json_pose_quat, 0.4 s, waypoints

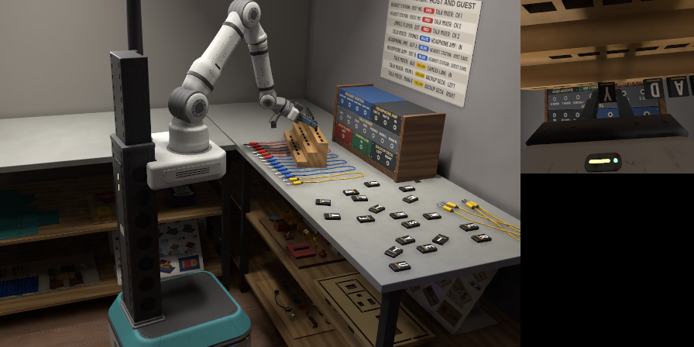R 635 46 136, 81 -34 -48, 39 92 0, 31. Base. Camera -636 -1766 796, 46 81 -38, 88 -48 3
{"arm": {"position": [0.635, 0.046, 0.136], "rotation": [0.499, 0.173, 0.843, -0.101], "gripper": 0.031}, "base": [0.000, 0.000, 0.000]}

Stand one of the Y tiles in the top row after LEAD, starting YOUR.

{"arm": {"position": [0.635, 0.046, 0.135], "gripper": 0.046}}
